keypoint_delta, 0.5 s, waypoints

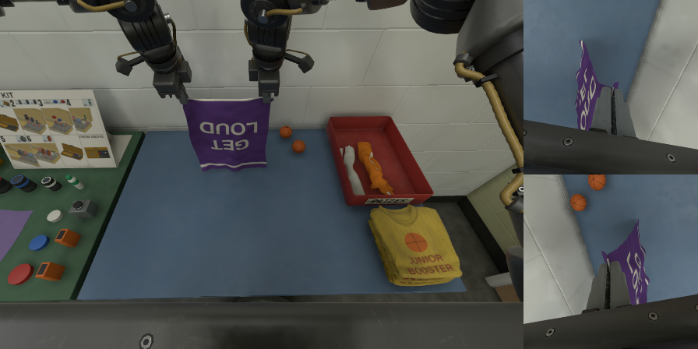R 14 355 517, -1 95 31, 2 31 -95, 3. L -214 354 510, -1 95 31, -3 -31 95, 2. Base. Head 0 54. Camera 1510, 0 81 58, 100 0 0

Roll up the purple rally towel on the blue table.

R500536483501511469501504477 L499536484502510468502503475 B500500500 E500500
